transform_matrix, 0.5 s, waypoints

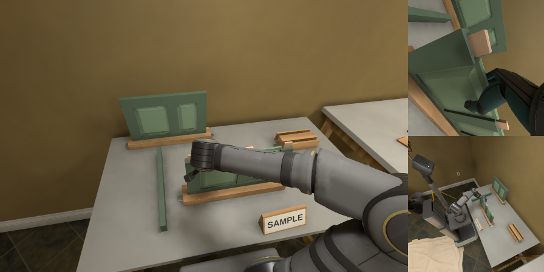R 408 23 182, 2 -45 -89, 100 0 2, 26, tips 12 20 104, 18 59 105, 3 58 105. Base. Camera 27 149 661, 73 -13 -67, -18 -98 0
matrix: 0.011 1.000 0.019 0.408 0.894 -0.001 -0.448 0.023 -0.448 0.022 -0.894 0.182; gripper: 0.026; thumb: 0.012 0.020 0.104; index: 0.018 0.059 0.105; middle: 0.003 0.058 0.105
base: 0.000 0.000 0.000

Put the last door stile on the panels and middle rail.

matrix: 0.030 0.999 0.019 0.409 0.901 -0.019 -0.432 0.027 -0.432 0.030 -0.901 0.262; gripper: 0.027; thumb: 0.012 0.019 0.104; middle: 0.004 0.060 0.105
